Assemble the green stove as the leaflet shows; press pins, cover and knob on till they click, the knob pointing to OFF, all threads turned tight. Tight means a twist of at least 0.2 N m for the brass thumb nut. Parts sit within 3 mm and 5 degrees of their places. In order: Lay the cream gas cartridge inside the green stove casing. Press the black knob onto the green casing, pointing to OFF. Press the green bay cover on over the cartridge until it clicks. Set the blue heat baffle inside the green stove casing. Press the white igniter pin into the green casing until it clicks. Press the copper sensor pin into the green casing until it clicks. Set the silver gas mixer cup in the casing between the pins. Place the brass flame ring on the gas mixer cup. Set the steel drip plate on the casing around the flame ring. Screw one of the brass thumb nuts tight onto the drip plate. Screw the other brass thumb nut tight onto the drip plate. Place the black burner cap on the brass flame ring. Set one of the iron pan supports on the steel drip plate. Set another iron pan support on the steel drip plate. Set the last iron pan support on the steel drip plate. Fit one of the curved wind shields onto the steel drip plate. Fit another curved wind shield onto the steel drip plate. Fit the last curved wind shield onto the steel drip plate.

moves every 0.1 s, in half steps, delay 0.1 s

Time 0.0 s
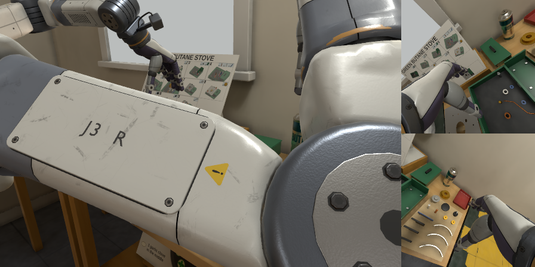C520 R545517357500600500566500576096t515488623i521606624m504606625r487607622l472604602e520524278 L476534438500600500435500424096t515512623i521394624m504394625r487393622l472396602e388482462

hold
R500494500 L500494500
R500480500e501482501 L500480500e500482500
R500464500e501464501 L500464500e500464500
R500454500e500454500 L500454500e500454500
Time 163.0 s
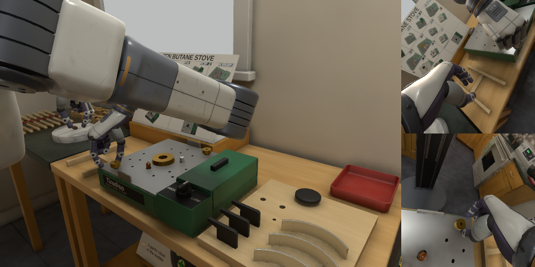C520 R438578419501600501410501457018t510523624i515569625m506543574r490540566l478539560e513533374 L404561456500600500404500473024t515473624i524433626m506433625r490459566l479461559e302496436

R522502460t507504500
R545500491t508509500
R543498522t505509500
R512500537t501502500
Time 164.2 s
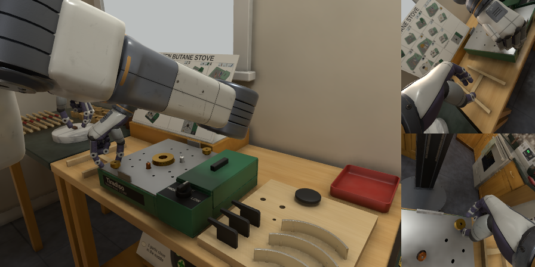C520 R438578420501600501410501457017t510523624i515568625m506543574r490540566l478539560e513532375 L404561456500600500404500473024t515473624i524433626m506433625r490459566l479461559e302496436

R524502462t507504500
R547500490t509509499
R544498521t506509499
R512500537t501502500
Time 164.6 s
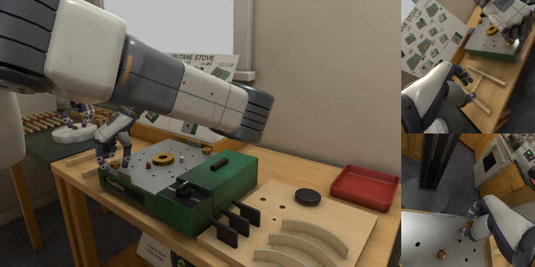C520 R445578415501600501410501457016t516525624i515569625m506543574r490540566l478539560e518532368 L404561456500600500404500474024t515473624i524433626m506433625r490459566l479461559e302496436

R482502541t498499500
R483500551i499498500
R478500540i499495499
R455500506i499493499e480498523
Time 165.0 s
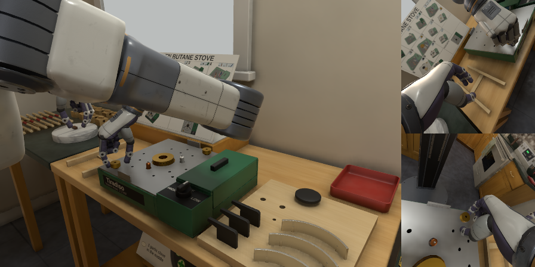C520 R443578424501600501410501457017t515525624i515571626m506543574r490540566l478539560e513532374 L404561456500600500404500473024t515473624i524433626m506433625r490459566l479461559e302496436

R455502475
R488500463i500499500
R517500460
R517500452
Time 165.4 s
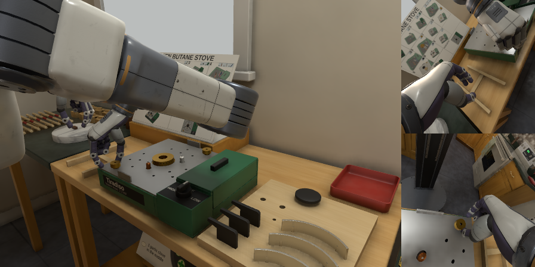C520 R438579419501600501410501457017t510523624i515568625m506543574r490540566l478539560e513532375 L404561456500600500404500473024t515473624i524433626m506433625r490459566l479461559e302496436

R524500462t507504500
R547500490499500501500t509509500
R544500521t506510499
R510502535t501503500
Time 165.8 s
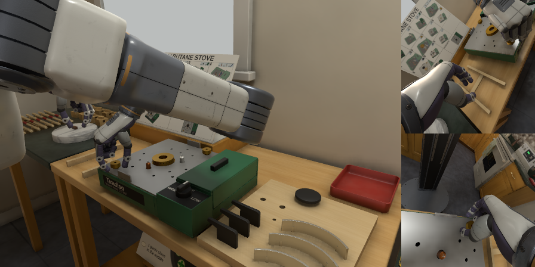C520 R445578415500600501410501457016t516525624i515568625m506543574r490540566l478539560e518532368 L404561456500600500404500474024t515473624i524433626m506433625r490459566l479461559e302496436

R482502541t499500500
R483500551t498498500
R481498540
R456500507i500494499
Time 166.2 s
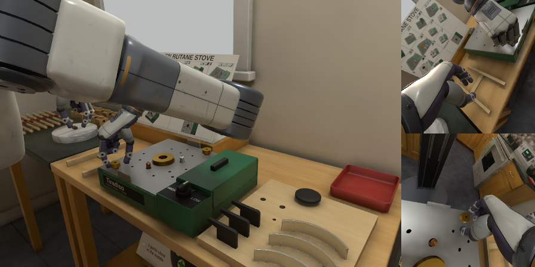C520 R443579424500600500410500457016t516526624i515570626m506543574r490540566l478539560e513532374 L404561456500600500404500473024t515473624i524433626m506433625r490459566l479461559e302496436

R456502476e492502506
R487500462i500499500
R517498460
R517500452
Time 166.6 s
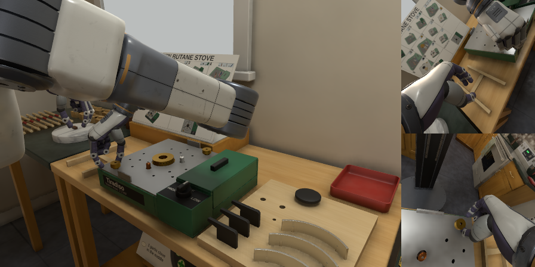C520 R439579419500600501410501457019t509521624i515568625m506543574r490540566l478539560e514532373 L404562456500600500404500473024t515473624i524433626m506433625r490459566l479461559e302496436

R511500466t507504500
R511502503t509509500
R510502530t506510499
Rt503509499
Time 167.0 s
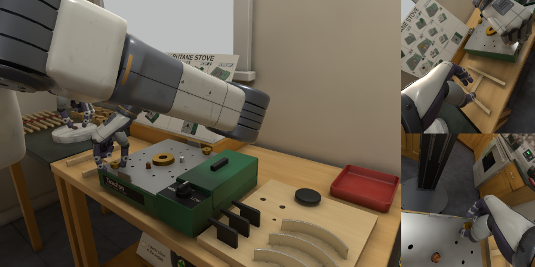C520 R441579416500600501410501457018t517523625i515568625m506543574r490540566l478539560e516532370 L405561456500600500404500473024t515473624i524433626m506433625r490459566l479461559e302496436

R502500513
Rt499504500
Rt498502500
R503500497t497501500
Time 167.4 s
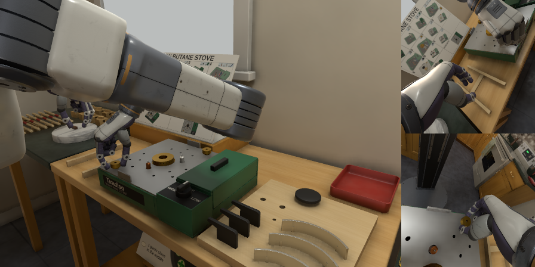C520 R442579419500600501410500457013t519528624i515568625m506543574r490540566l478539560e515532372 L405561456500600500404500474024t515473624i524433626m506433625r490459566l479461559e302496436

R521498490t497501499
R537496486t497500499
R518496498t498498500
R490498518t499497500
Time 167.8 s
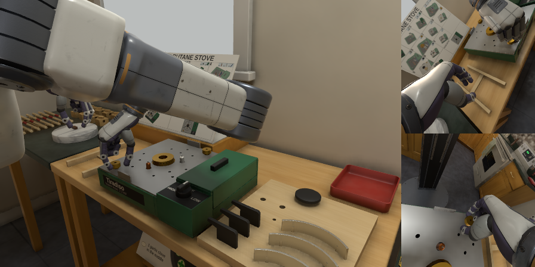C520 R446578417500600501410500457014t516528624i515572626m506543574r490540566l478539560e517532369 L404561456500600500404500473024t515473624i524433626m506433625r490459566l479461559e302496436

R479500541
R485500550t500498500i499496499
R469500526i499494499
R449500489i500494499e483502517
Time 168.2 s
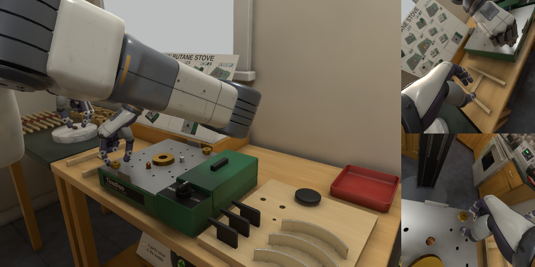C520 R443578424500600501410501457016t515526624i515570625m506543574r490540566l478539560e514532374 L404562456500600500404500473024t515473624i524433626m506433625r490459566l479461559e302496436

R467502465i500499500e503502497
R507500462500500500500i500501500
R522500457
R518502453t506502501
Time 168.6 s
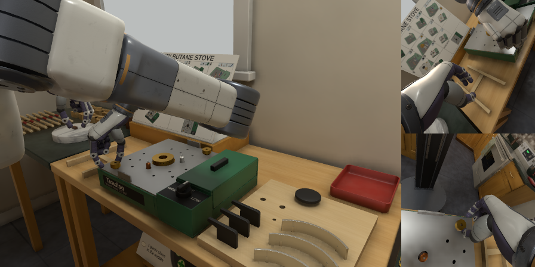C520 R439578419500600501410501457018t509522624i515568625m506543574r490540566l478539560e513532374 L404562456500600500404500473024t515473624i524433626m506433625r490459566l479461559e302496436

R532502473t509506500
R550500504t509511500
R531500531t504506499
R493500538t499501500
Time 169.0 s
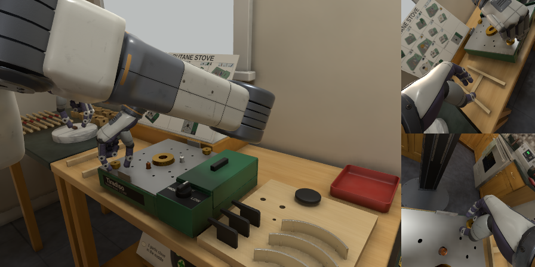C520 R446578416500600501410500457015t517526625i515568625m506543574r490540566l478539560e518532368 L404561456500600500404500474024t515473624i524433626m506433625r490459566l479461559e302496436

R479500547
R485500550t497498500
R468502524i500495499
R448502488i500495500
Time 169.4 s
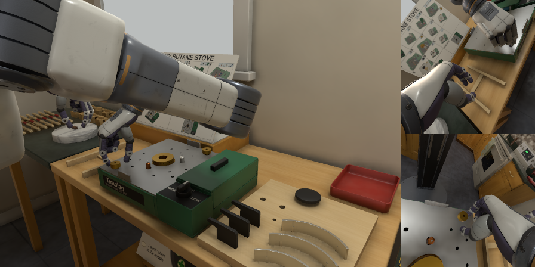C520 R442578424500600500410500457016t515526624i515570625m506543574r490540566l478539560e514532374 L404562456500600500404500473024t515473624i524433626m506433625r490459566l479461559e302496436

R470500468i500498500
R512498465e525496474
R524500459i500501500e534494466
R514500452t506501500i500501500
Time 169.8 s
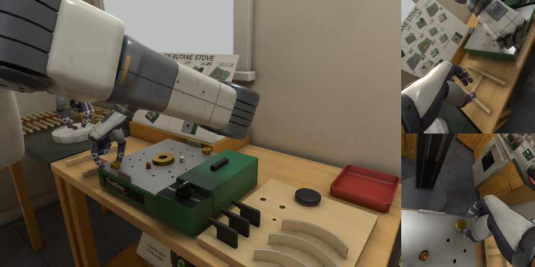C520 R439578419500600501410501457018t509523624i515568625m506543574r490540566l478539560e513533374 L404561456500600500404500473024t515473624i524433626m506433625r490459566l479461559e302496436

R529500473t508505500
R548500505t508510500
R527500529t503506500
R488500535t499501500
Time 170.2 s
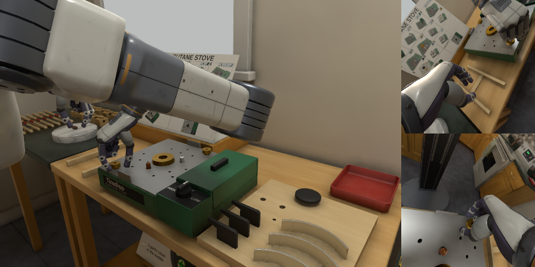C520 R446578416500600501410500457015t517526625i515569625m506543574r490540566l478539560e518532368 L404561456500600500404500473024t515473624i524433626m506433625r490459566l479461559e302496436

R479500544i499499500
R489500548
R472500523t499499500i499496499
R449500489i500496499
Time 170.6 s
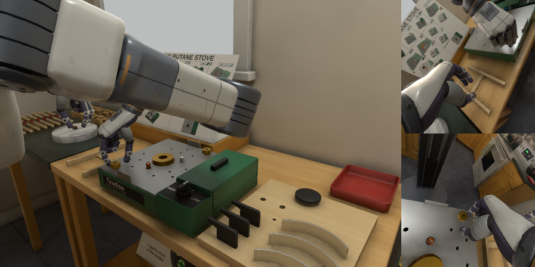C520 R443579424500600500410500457016t516526625i515570626m506543574r490540566l478539560e514532374 L404561456500600500404500473024t515473624i524433626m506433625r490459566l479461559e302496436

R470500468i500499500
R512500465
R522500457e532496464
R515502450t505501500e529496467
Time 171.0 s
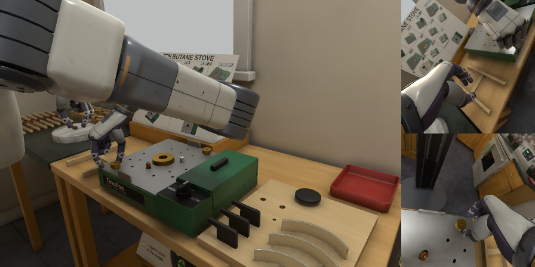C520 R439578419500600501410501457018t509523624i515569626m506543574r490540566l478539560e513533374 L404562456500600500404500473024t515473624i524433626m506433625r490459566l479461559e302496436

R529502473t508505500
R548500505t508510499
R529498531t503506499
R488500535t499501500
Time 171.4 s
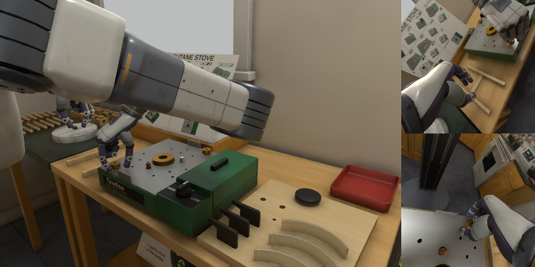C520 R446578416500600501410500457015t517526624i515569626m506543574r490540566l478539560e518532368 L404561456500600500404500474024t515473624i524433626m506433625r490459566l479461559e302496436

R479502544t498499500
R489500548
R473500524i500496499
R449500489
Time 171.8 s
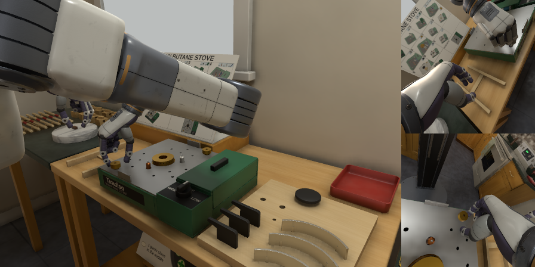C520 R443579424500600500410500457016t515525624i515570626m506543574r490540566l478539560e514531374 L404561456500600500404500473024t515473624i524433626m506433625r490459566l479461559e302496436

R470500468i500499500
R511500463
R522500457
R512502450e528496469
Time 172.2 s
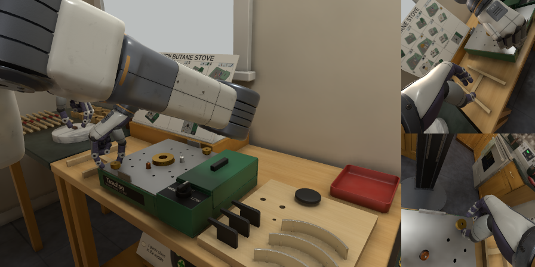C520 R439579419500600501410501457018t510522624i515569626m506543574r490540566l478539560e513533374 L404562456500600500404500473024t515473624i524433626m506433625r490459566l479461559e302496436

R528500474t507506500
R550500507t507510500
R529500531t503506500
R489500534t500501500
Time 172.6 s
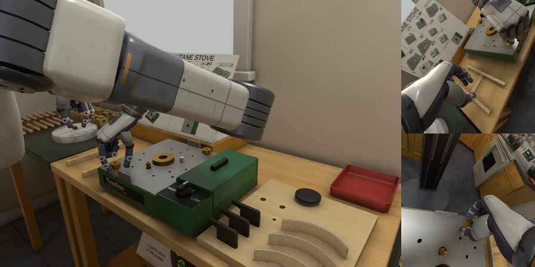C520 R446579416500600501410500457015t517526625i515569626m506543574r490540566l478539560e518531368 L404561456500600500404500473024t515473624i524433626m506433625r490459566l479461559e302496436

R478500543t498499500
R493500550
R496502516t499499500
R490502476i500495499
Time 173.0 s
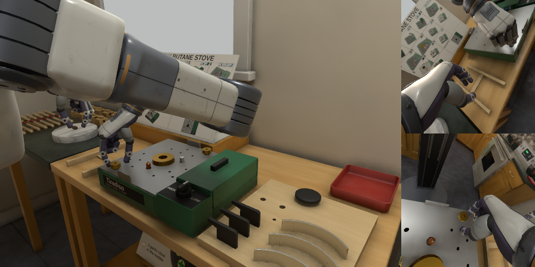C520 R443579424500600500410500457016t515526625i515570626m506543574r490540566l478539560e514531374 L404561456500600500404500473024t515473624i524433626m506433625r490459566l479461559e302496436

R488502463i500498500
hold
hold
Ri500500499
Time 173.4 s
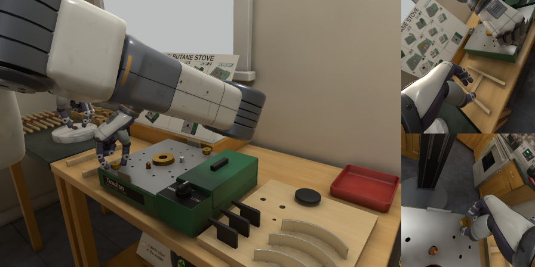C520 R442579419500600500410500457016t515525625i515568626m506543574r490540566l478539560e515532372 L404561456500600500404500473024t515473624i524433626m506433625r490459566l479461559e302496436

hold
hold
Rt500501499i500497500
R499500501499500501500t500501500
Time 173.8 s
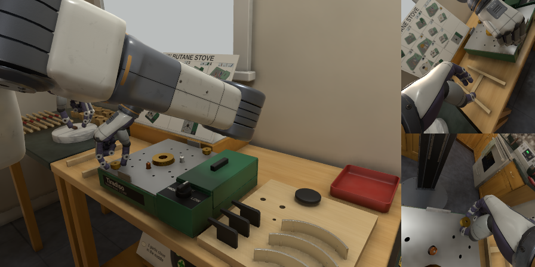C520 R442579419500600500410500457016t515525625i516568625m506543574r490540566l478539560e515532372 L404561456500600500404500473024t515473624i524433626m506433625r490459566l479461559e302496436

hold
R500500500500502500500i500497500
R500500500500512500500t500501500i500497501
R500500500500522500500i500496500
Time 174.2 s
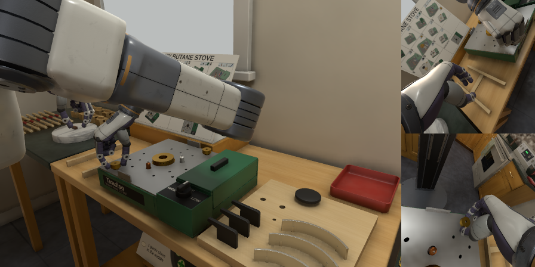C520 R441579419500600500409500460014t515525625i516564626m506543574r490540566l478539560e515532371 L404561456500600500404500473024t515473624i524433626m506433625r490459566l479461559e302496436

R500500500500530500500i500495500
R500500500500532500500t500507498i500493498
R500500500500532500500t501520495i502482494m500500498r500501498l501500498e518496479
R501500501500530500500t503531489i505473488m501500497r500500497
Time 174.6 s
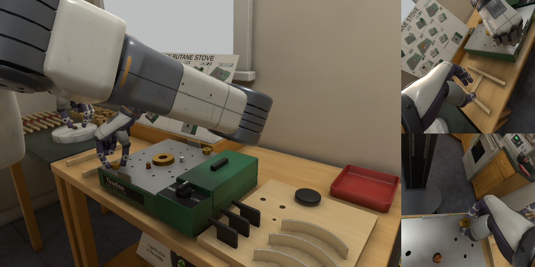C520 R441579419500600500403500477012t515526624i515562626m506543574r490540566l478539560e517533368 L404561456500600500404500473024t515473624i524433626m506433625r490459566l479461559e302496436

R501500501500530500500t504534487i506470485l501500497
R500500500500530500500i506469485m500500497r500500497
R500500500500532500500t505533487m500500497r500500497l501500497
R500500500500532500500m500500497r500500497
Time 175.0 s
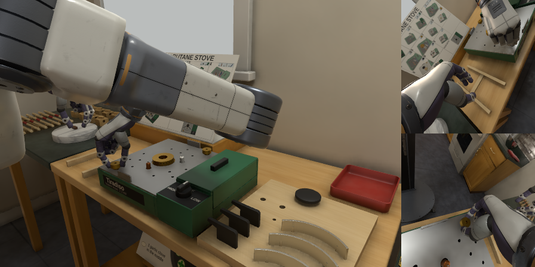C520 R441579419500600499400500500009t513528624i516561625m506543570r490540562l479539556e521533363 L404561456500600500404500473024t515473624i524433626m506433625r490459566l479461559e302496436

R500500500500530500500t507533487m500500497r500500497l500500498
R500500500501530501500m500500497r500500497l500500498
R500500500501530501500
R500500500500528500500m500500497r500501498l500501498
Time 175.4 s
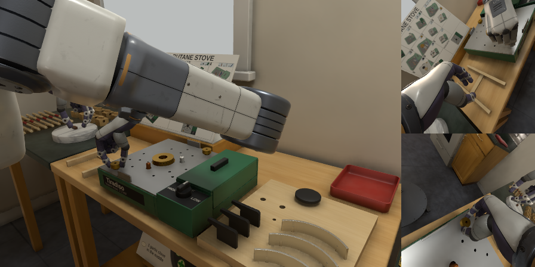C520 R441579419499600500402499518009t513528624i516561625m507544567r490540559l479539554e523533360 L404561456500600500404500473024t515473624i524433626m506433625r490459566l479461559e302496436

R500500500500518500500
R500500500500508500500
Rt508533486m500501498r499501499l500501499
hold
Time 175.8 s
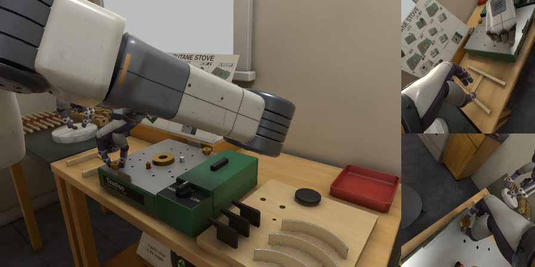C520 R442579419499600500404499529009t513528624i516561625m507544564r490541557l479540552e524534358 L404561456500600500404500473024t515473624i524433626m506433625r490459566l479461559e302496436

hold
R499500499500512500500t507533487r500501499l500501499
R499500499500524500500
R499500499500530500500
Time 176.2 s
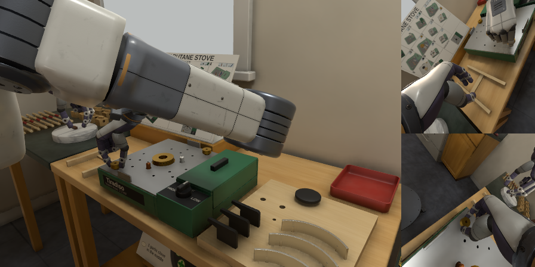C520 R442579419499600500406500533010t514528624i516561625m507545563r490542556l478542551e524534358 L404562456500600500404500473024t515473624i524433626m506433625r490459566l479461559e302496436

R499500499500530500500
R499500499500532500500
R499500499500532500500
R497500500500532500500
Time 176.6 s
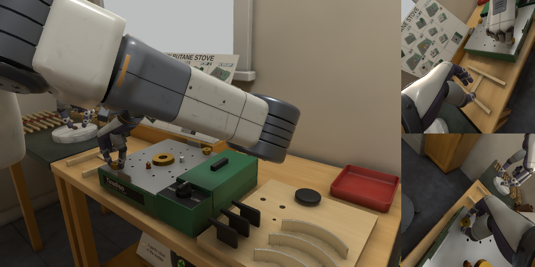C520 R442579419500600500415500552010t514528624i516561625m507545563r490542556l478542551e525535355 L404562456500600500404500474024t515473624i524433626m506433625r490459566l479461559e302496436

R499500501500532500500
R497498500500532500500
R499500499500532500500t508533487r500501500
R497500500500530500500e496510496
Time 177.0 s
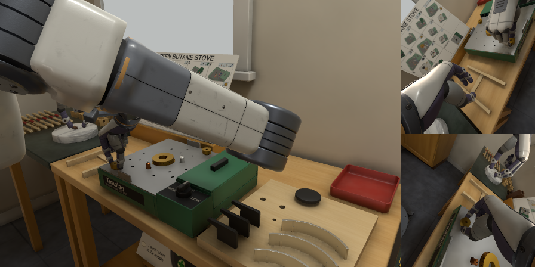C520 R442579419500600500428500569010t514528624i516561625m507545563r490542556l478542551e524537353 L405561456500600500404500473024t515473624i524433626m506433625r490459566l479461559e302496436

R497500500500530500500
R497498500500530500500
R497498500500532500500
R497500500500532500500
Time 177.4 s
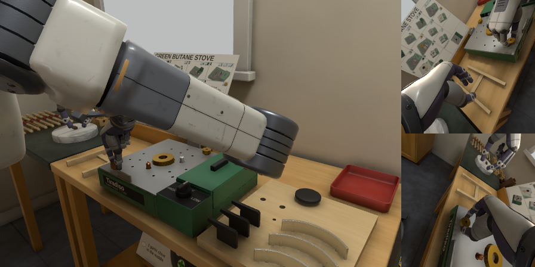C520 R442579419500600500443500582010t514528624i516561625m507545563r490543556l478542551e523540352 L405561456500600500404500473024t515473624i524433626m506433625r490459566l479461559e302496436

R497500500500532500500
R497498500500530500500t509533487
R497498500500532500500
R497500500500532500500
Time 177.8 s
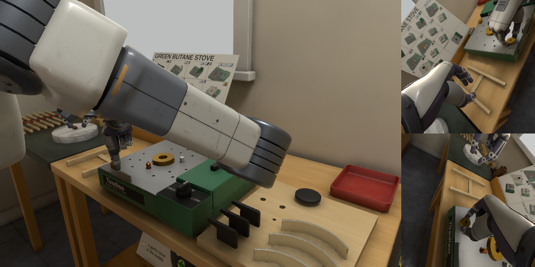C520 R442579419500600500461500592010t514528624i516561625m507545563r490543556l478542551e521544352 L405561456500600500404500473024t515473624i524433626m506433625r490459566l479461559e302496436

R497500500500532500500
R497498500500532500500
R497498500500530500500
R497500500500524500500
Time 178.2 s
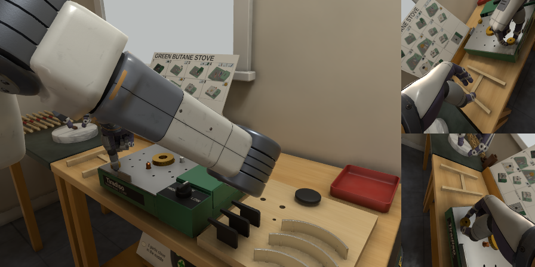C520 R442579419500600500482500598010t514528624i516561625m507545563r490543556l478542551e517548352 L405561456500600500404500473024t515473624i524433626m506433625r490459566l479461559e302496436

R496500501500516500500
R497498500500512500500
R497498500500510500500
R497500500500510500500t510533486i505470486
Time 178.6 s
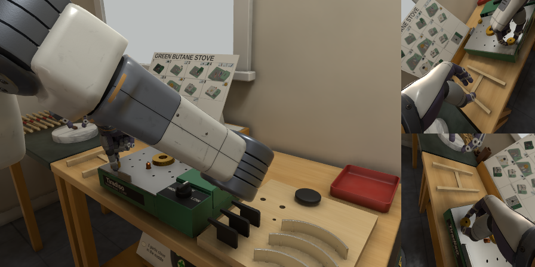C520 R442579419500600500493500600010t513528624i516561625m507545563r490543556l478542551e514550353 L405561456500600500404500473024t515473624i524433626m506433625r490459566l479461559e302496436

R497500500500510500500
R497498500500512500500
R497498503500512500500t511533486
R497500503500512500500
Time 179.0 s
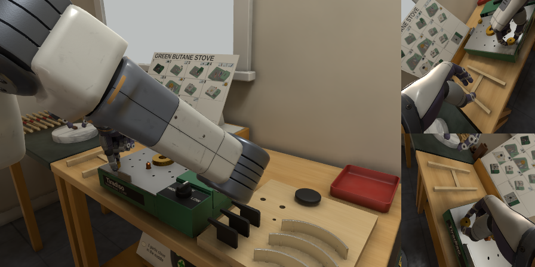C520 R442579419500600500499500600010t513528624i516561625m507545563r490543556l478542551e513551354 L405561456500600500404500473024t515473624i524433626m506433625r490459566l479461559e302496436

R499498501500510500500
R497498500500510500500
R496500501500510500500e493502510
R496500501500508500500
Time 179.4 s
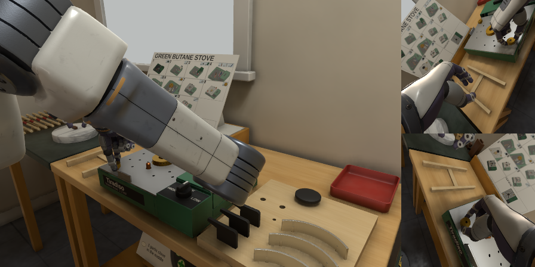C520 R442579419500600500506500600010t513528624i516561625m507545563r490543556l478542551e511553355 L405562456500600500404500473024t515473624i524433626m506433625r490459566l479461559e302496436

R500500500500500500500t512534486
hold
hold
hold
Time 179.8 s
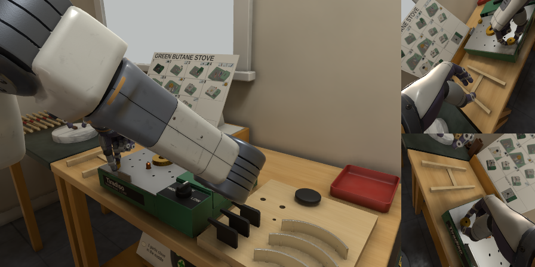C520 R442579419500600500506500600010t514528624i516561625m507545563r490543556l478542551e512552355 L405561456500600500404500473024t515473624i524433626m506433625r490459566l479461559e302496436

hold
Rt512532487i505472487
Rt506516496i501486495
Rt499500500i501500500
Rt500498500i501502500
Rt500496500i500504500
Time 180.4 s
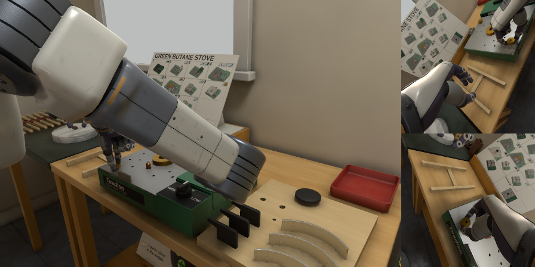C520 R442579419500600500506500600011t513527624i515562626m507545563r490543556l478542551e512552355 L404561456500600500404500473024t515473624i524433626m506433625r490459566l479461559e302496436

Rt502496500i500506500m500499503r500499502l500499502
Rt502498500i499506500m500499507r500497504
R500500500t501501500i499503500m500499509r500498506l501498506
Rr500499504l500499503
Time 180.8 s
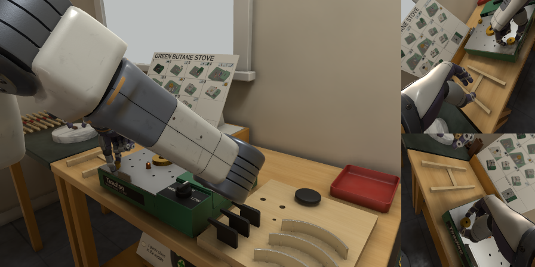C520 R442579419500600500506500600018t514523624i516568626m507544566r490542558l478541552e511552355 L404561456500600500404500473024t515473624i524433626m506433625r490459566l479461559e302496436

R499500501500472500500m500500505r500500502l501498504
R496498501499426499500t500501500r500500502l501499503
R499498501499394499500l501499503
R500498500500382500500r500500502
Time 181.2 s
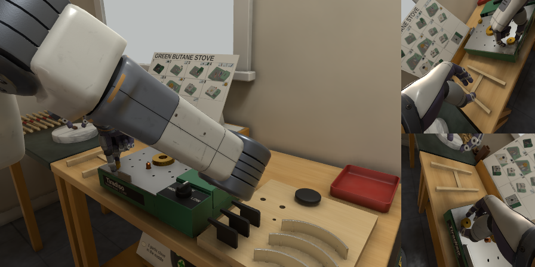C520 R442579419500600499486501599017t515524624i515569626m507543573r490540562l479539557e515549354 L404561456500600500404500473024t515473624i524433626m506433625r490459566l479461559e302496436

R500498500501384501500r500500502l500500501e550420507
R499498501500388503500t500502500r500500502l500500501
R499498501500392503500t500501500r500500502
R499498501500390503500
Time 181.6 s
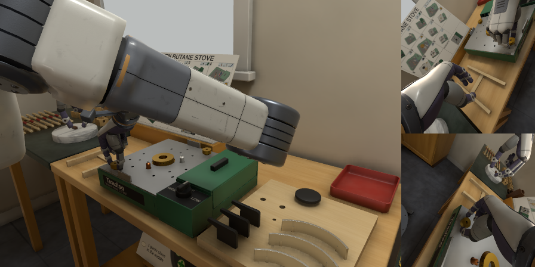C520 R442579419502600499421502561016t515525624i515569626m507543574r490540565l479539559e525535355 L404561456500600500404500473024t515473624i524433626m506433625r490459566l479461559e302496436

R500498500500388503500
R499498499499384501500
R499498499499388501500
R497498500499422501500
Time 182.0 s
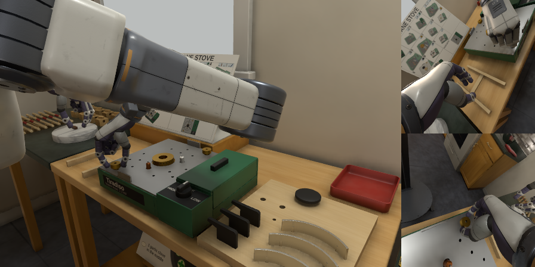C520 R442579419501600500400501491016t515525625i515569626m507543574r490540566l479539560e521530366 L405561456500600500404500473024t515473624i524433626m506433625r490459566l479461559e302496436

hold
R501502499500492500500
hold
hold
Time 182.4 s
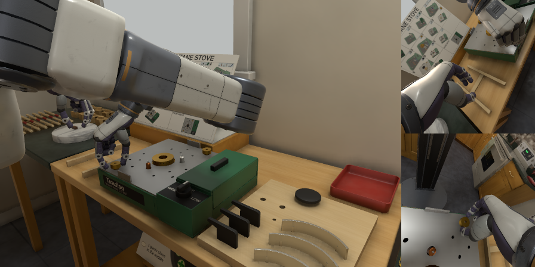C520 R441579419500600500409500458016t515525625i515569626m507543574r490540566l479539560e516530373 L404561456500600500404500474024t515473624i524433626m506433625r490459566l479461559e302496436

hold
Rt500506500i500494500
hold
Rt500501500i500494500
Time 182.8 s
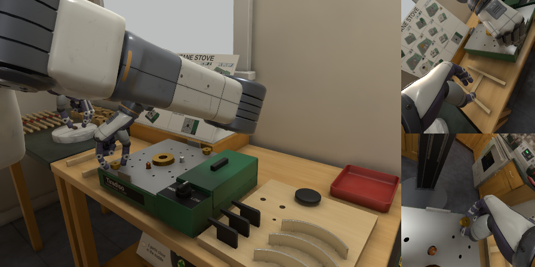C520 R441579419500600500409500458015t515525625i515568626m507543574r490540566l479539560e516530373 L404562456500600500404500473024t515473624i524433626m506433625r490459566l479461559e302496436

R500500500499502499500t500502499i500498499
R500500500499512499500t502514496i502487496m499500499r500500499l500500499
R500500500500522500500t503527491i504476491m500500497r500500497l501500497
R500500500501528501500t504535486i506469486
